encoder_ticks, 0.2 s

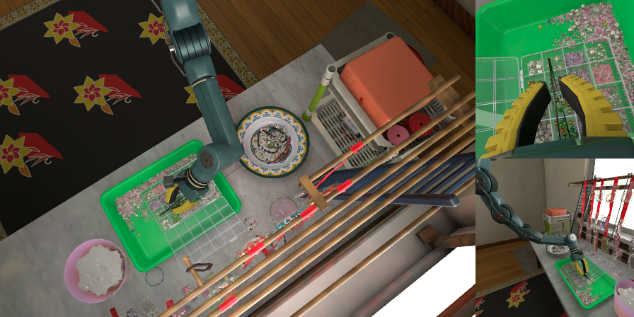R joints 11 19 7 49 -44 -70 90, 428 -282 35, 4 -67 -74, -100 -5 0, 16. Torso joints 10. Base. Camera 652 -228 1048, -23 17 -96, 54 84 2
2175,2269,2130,2600,1550,1257,3072,16,10,0,0,2048

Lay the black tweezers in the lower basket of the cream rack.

2175,2272,2127,2595,1549,1259,3075,0,10,0,0,2048
